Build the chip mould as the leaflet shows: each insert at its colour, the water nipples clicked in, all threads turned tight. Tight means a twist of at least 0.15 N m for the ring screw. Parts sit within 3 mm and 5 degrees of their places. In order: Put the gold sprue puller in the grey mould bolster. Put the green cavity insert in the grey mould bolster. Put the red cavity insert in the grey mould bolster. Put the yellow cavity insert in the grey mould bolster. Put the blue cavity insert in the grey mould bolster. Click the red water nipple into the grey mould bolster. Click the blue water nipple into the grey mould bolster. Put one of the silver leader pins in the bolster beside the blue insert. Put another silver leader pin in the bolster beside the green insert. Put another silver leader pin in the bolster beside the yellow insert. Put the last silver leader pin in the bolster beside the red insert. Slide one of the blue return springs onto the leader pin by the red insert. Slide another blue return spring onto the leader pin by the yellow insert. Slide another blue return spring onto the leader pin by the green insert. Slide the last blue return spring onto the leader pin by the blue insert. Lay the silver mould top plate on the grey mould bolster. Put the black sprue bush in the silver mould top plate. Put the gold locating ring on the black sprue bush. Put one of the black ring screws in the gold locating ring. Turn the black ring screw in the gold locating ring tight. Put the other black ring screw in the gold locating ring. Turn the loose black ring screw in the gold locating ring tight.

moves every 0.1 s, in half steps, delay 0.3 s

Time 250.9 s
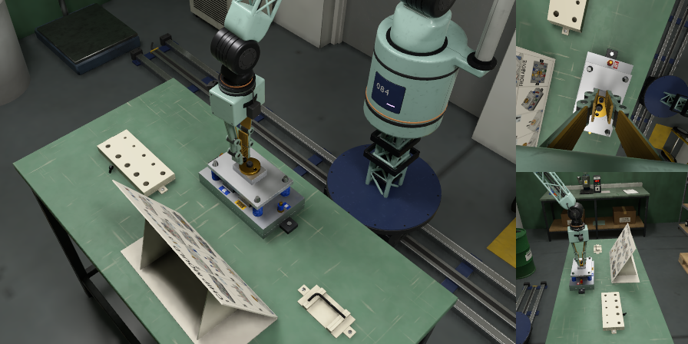C548 R484763505500600501552499585018e542588552

R500500498500484500500
R503500506500546500500
R501500508498580502500
R503500508500586502500
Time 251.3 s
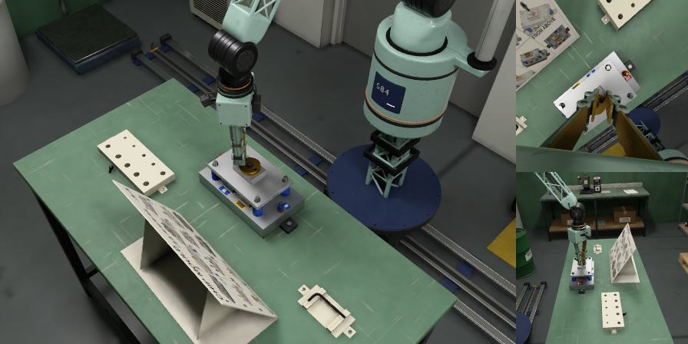C548 R483763504500600501502499600017e542588551

R505500508500584500500
R505500508502584500500
R507500505502584500500
R507500505502582500500
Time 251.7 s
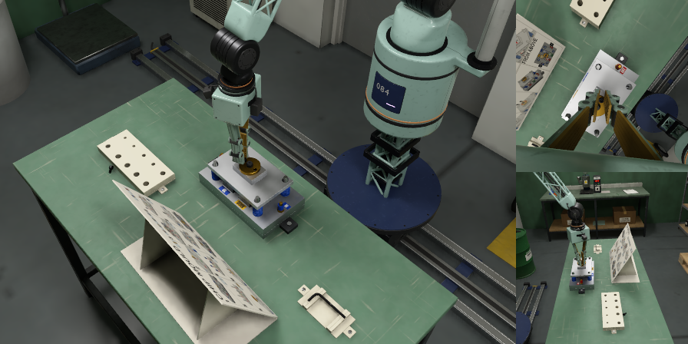C548 R484763505500600500554500584012e542587552

R508500503500582500500
R508500503500584498500
R508500501500580500510
R504500502500528498505
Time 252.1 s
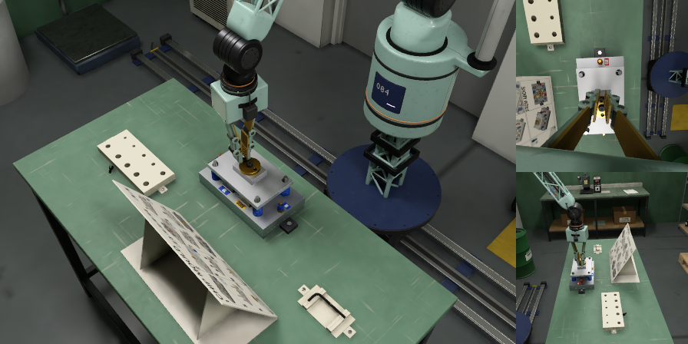C548 R485763507499600501593500538012e543586552

R496500500500462498500
R490502499500424498500
R492500497500416498500
R491500495500416500500
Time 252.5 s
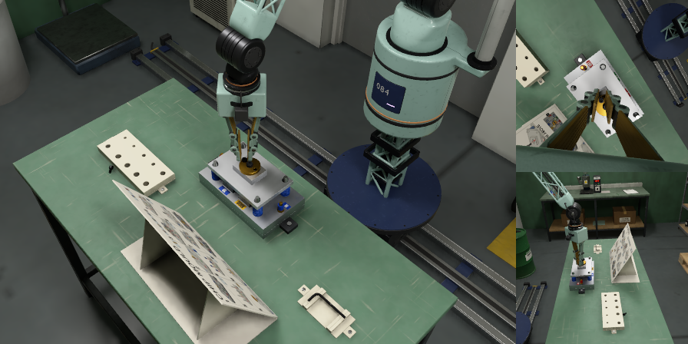C548 R486763507500600501600500503017e543586553

R491500495500416500500
R495500494500416500500
R495500494500416498500
R495502492500416498500
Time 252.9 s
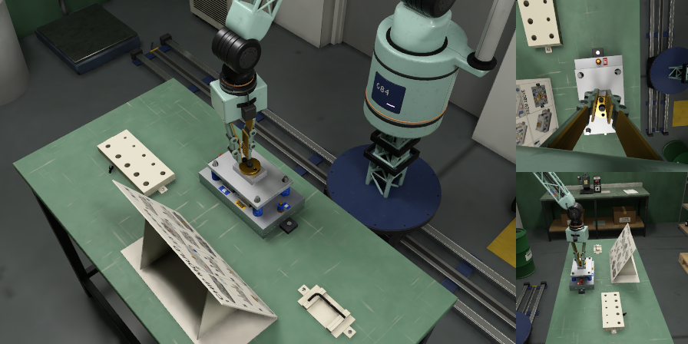C548 R484764506500600501580500560017e542587552

R497500492500418500500
R499500490500418500483
R499500494500460500500
R498502502500526500500
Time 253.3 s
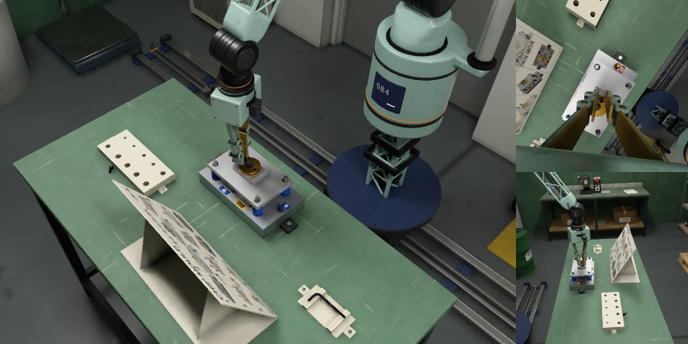C548 R483764505501600501530499595017e542588551

R501500508498570502500
R503500508500584502500
R505500508500584500500
R505502508502584500500
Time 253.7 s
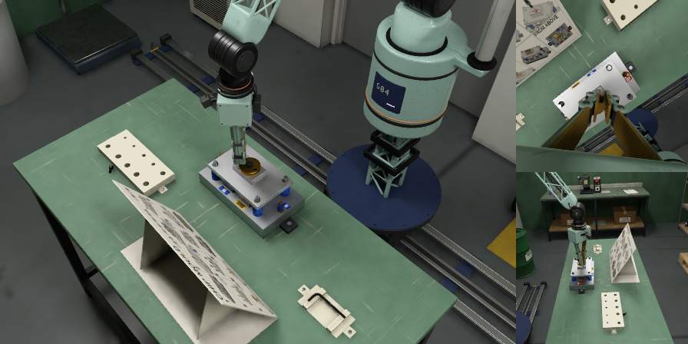C548 R483763504500600501520499598011e542588552

R507502507500584500500
R507502505502584500500
R509502505500582498500
R508502503502582498500
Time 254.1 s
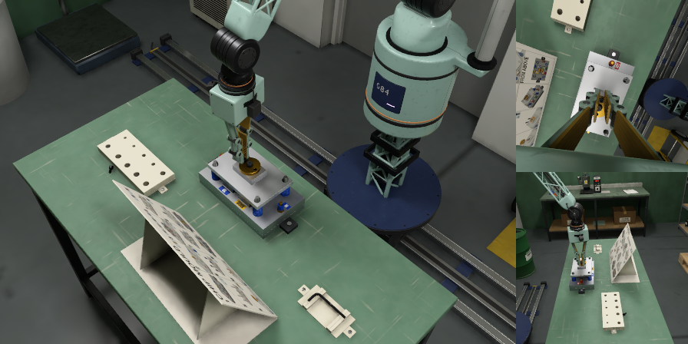C548 R484763506500600500573500568010e542587552

R508502501502582500500
R506502499502552500510
R500502500500488498507
R494502499500436496500
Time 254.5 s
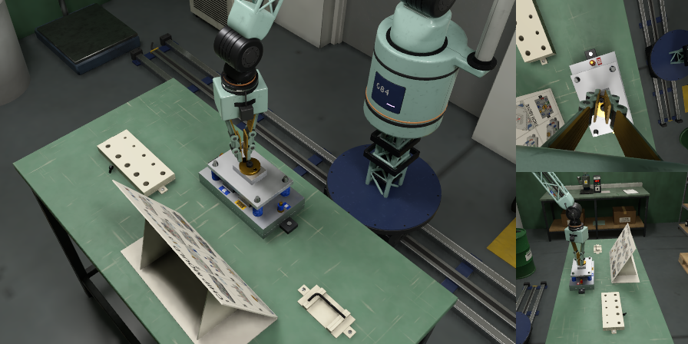C548 R486763507500600500599500514010e543586552

R492502497500416498500
R492500497500414498500
R492498497500416500500
R491500495500416500500
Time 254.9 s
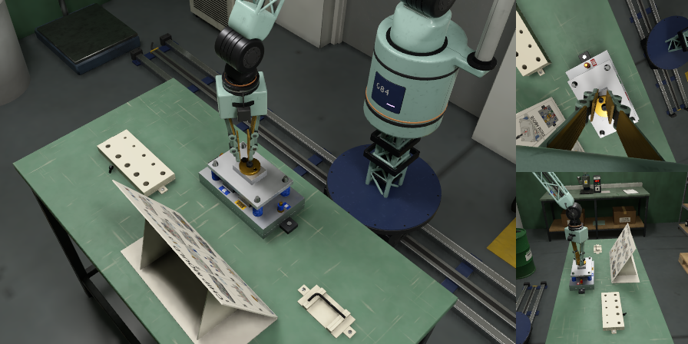C548 R486764507500600501596500527017e543587552

R495500494500416500500
R495500492500416498500
R497500492500418498500
R497500492500418500500
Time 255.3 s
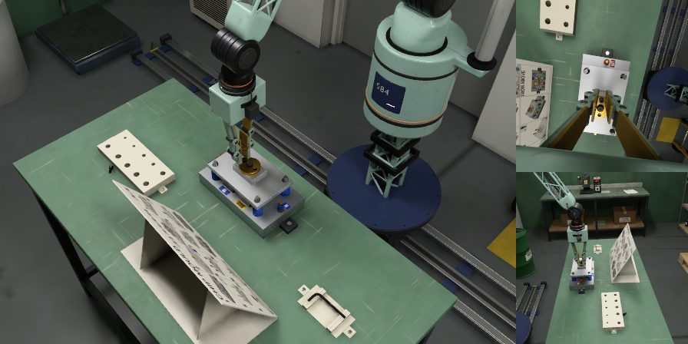C548 R484763506500600501562499578017e542587552

R497500492500428500500
R499500494500458500500
R500500498
hold
